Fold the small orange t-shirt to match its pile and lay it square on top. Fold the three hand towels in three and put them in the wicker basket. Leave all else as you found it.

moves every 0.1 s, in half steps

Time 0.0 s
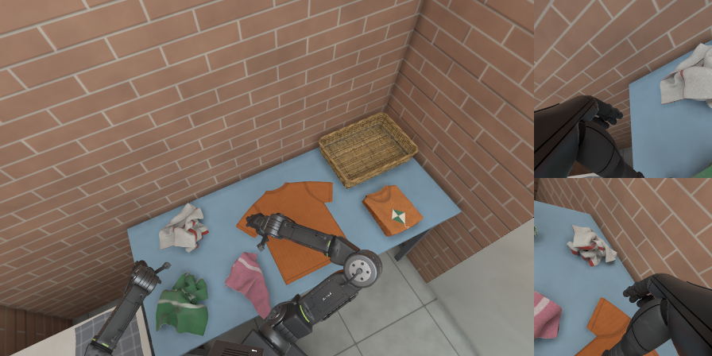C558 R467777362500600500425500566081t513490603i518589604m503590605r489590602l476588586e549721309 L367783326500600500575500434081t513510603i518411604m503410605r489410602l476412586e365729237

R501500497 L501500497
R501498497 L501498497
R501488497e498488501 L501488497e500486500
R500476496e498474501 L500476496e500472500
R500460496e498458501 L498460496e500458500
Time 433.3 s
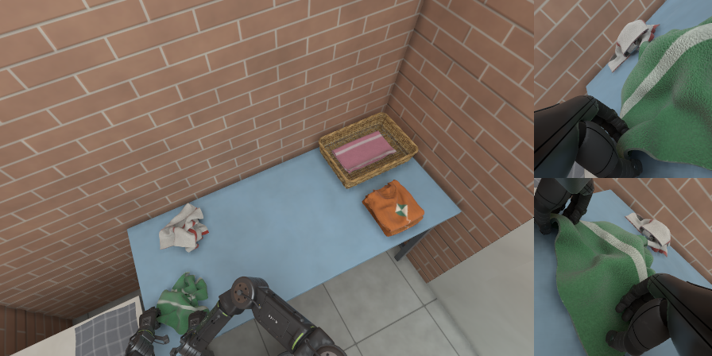C558 R405826287500600500475500597021t513523604i518558605m504555606r489552602l477553591e466746299 L363828293496599515525515404025t512485604i518448606m503448605r489451602l477445592e368748202

R502506504t500504500i500495500m500494500r500495500l500496500 L499508503511500504500i500506500m500505500l500506500
Rt500504500i500495500m500494500r500495500l500496500 L501508502511500504500t501493500i500506500m500505500r501505500l500506500
R502508504t500504500i500495500m499494499r500495500l500496500 L499508503511500504500t501493500i500506500m500505500r501506500l500506500
Rt500504500i500495500m499494499r500495500l500496500 L501508502510500502500t500494500i500506499m500505500r500506500l500506500
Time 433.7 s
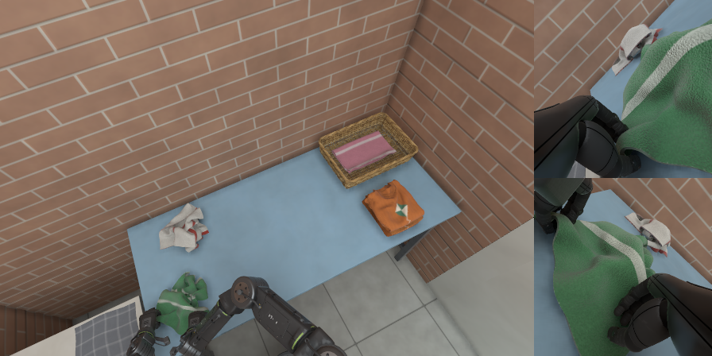C558 R404827287500600500475500597011t513527604i518553605m504548606r489546602l477548591e467746299 L363827294494598520525521405013t512480604i518455606m503454605r490457602l477452592e368751199

R501506502t500504500i500495500m500494499r500494500l500496500 L501506502510500502500t500494500i500507498m500505500r500505500l500506500
R503506501t500505500i500495500m500495500r500494500l500496500 L501506502508500503500t500494500m500505500l500506500
Rt500505500i500494500m500495500r500495500l500495500 Lt500494500m500506500
Rt500505500i500494500m500495500l500495500 Lt500494500
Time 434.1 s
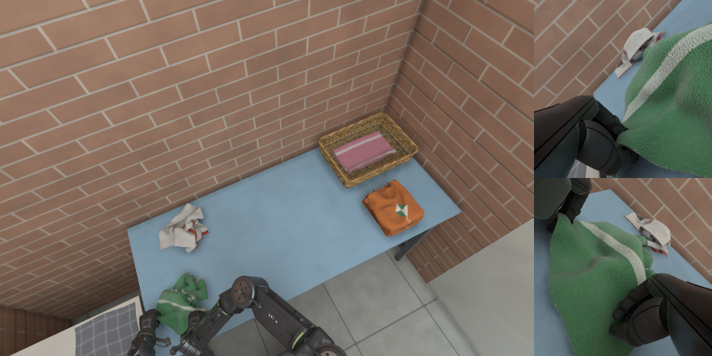C558 R404827288500600500475500597000t513532605i518547606m503542606r489540603l477543592e467746299 L363827294493597524524525406003t512475605i518460605m503459606r490462602l476459592e369754197

R502508499t500505500i500494500m500495500 L500508500t500493500
R502508499t500505500i500493498 Lt501491498m500504498
Rt500506500i500493498 Lt502480494i499508497m501507496
R502506499t500508498m501498498 Lt503471487i498514493m501510494
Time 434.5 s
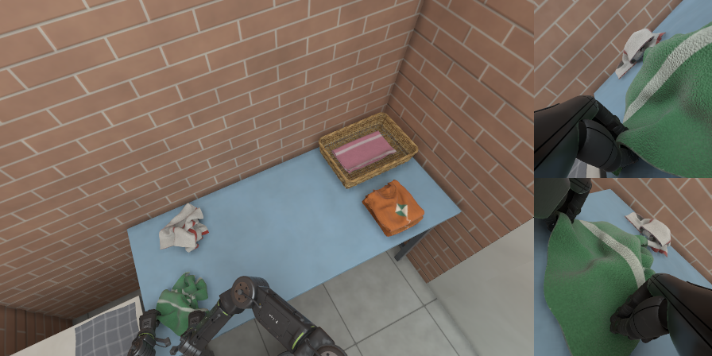C558 R404827288500600500475500597000t512534606i518541605m503539606r489538602l477540592e467746299 L363827294493597524524525406002t512473605i518458605m503460607r490462602l476460592e369755197

Rt502517493i499491496m501495497 L502508499t504470487i498515493
Rt503528488i497485493m501493496
Rt504530485i497483491m501492495 Lt504471487i498514493
Rt504528486i496484492
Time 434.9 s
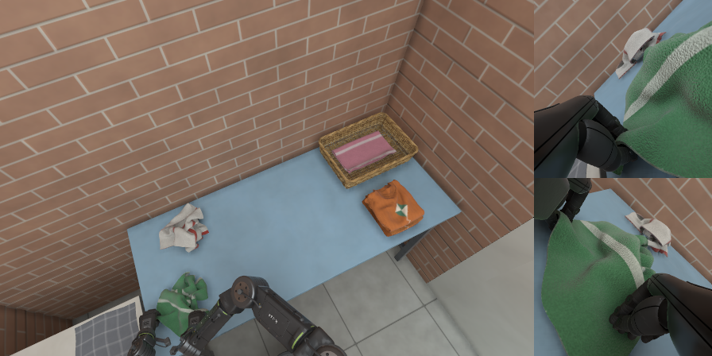C558 R404827288500600500475500597000t512540604i519540605m503538606r489538602l477540592e467746299 L362828294493597525524526406000t512472605i517460605m506459607r490462602l476460592e369755197

Rt504526487
hold
R504502500500498500500t505524488i497486493m502492496 L504504498502500499500
R504486500500496500500t503512494i499495497m501500498r499507501l498507502 L504486500507500501500
R507466501500494500500t502488501i500513502m500515501r498520501l497517502 L505464502512500501500
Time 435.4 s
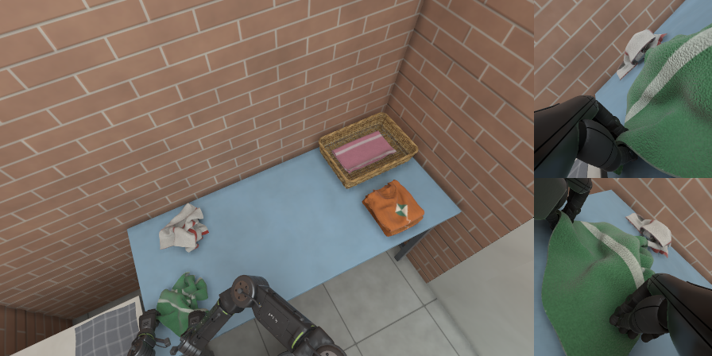C558 R405826288500600499474501596000t511543603i519540605m502540605r489542603l476543593e467745299 L362826294493596527524528407000t512472605i518460605m506459607r490462602l476460592e369755196

R516440506501494502500t502473502i501524502m501524501r500528500l500526500e510446531 L509432505520500504500
R528424513t502473502i500523501m500526501e517424541 L512406507525500506500
R549418530499498507500t501475501i499518500m501515500r502512499e541416558 L519390511528500507500
R567420544495498513500i498509499m501508499r501505499l501507499e572424572 L523386516528498507500
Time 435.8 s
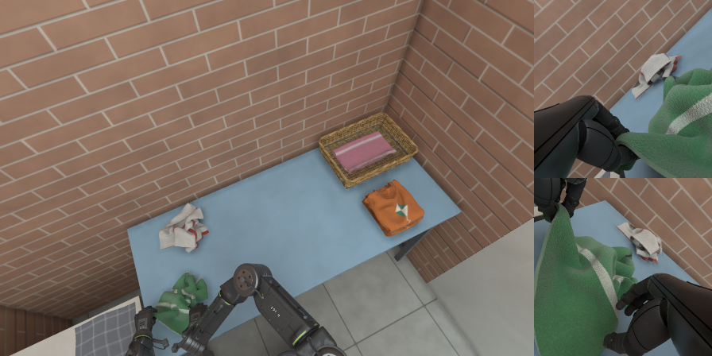C558 R409813290497600500471499596037t513515605i518565606m503566606r489567603l476566592e470735306 L364811296490591539524541412000t512472605i518460605m506458607r490462602l476460592e368754189

R580426557493500519500e599436579 L525384519526496508500
R585430564492500521500e618442577 L528382522526496508500
R583434563491502524500e624446567 L528382522523494507500
R574438558492502526500e625454554 L528382522523494507500
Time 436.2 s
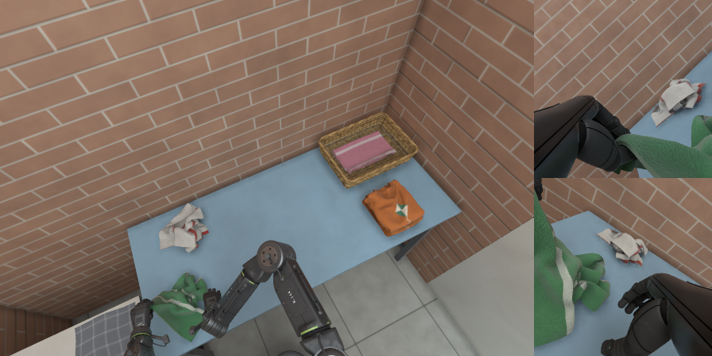C558 R423801301484599495471500596044t512511605i517567606m503568605r489568602l476570592e488725319 L368790300485585551524553419000t512472605i518460605m506458607r490462602l476460592e367753186

R566440555490504527500e625464541 L526384523523494507500
R560442553491506528500e628468533 L527386525523494507500
R557444555490510531500 L525386526523494507500
R552446555491512533500 L526384527521494508500
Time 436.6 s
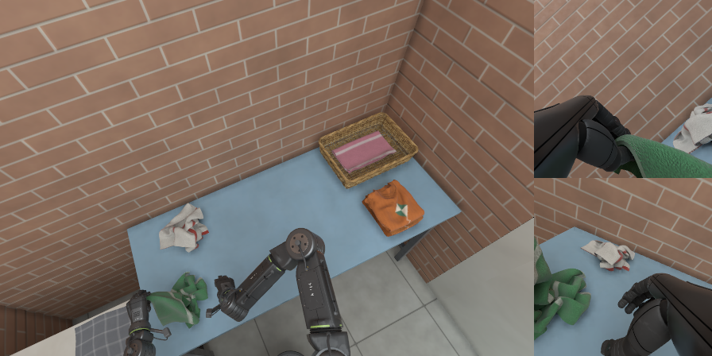C558 R432790310467594491475500597044t512511605i517567606m503568605r489568602l476570592e510720325 L372770305480576561525565428000t512471605i518460605m506458607r490462602l476460592e366750188

R547450553492514535500 L526384527521494508500e493476537
R542452551492514535500 L526386527519494507500
R537454547494514534500e600498491 L525384526516494506500
R532454545495512531500 L524384524513494505500
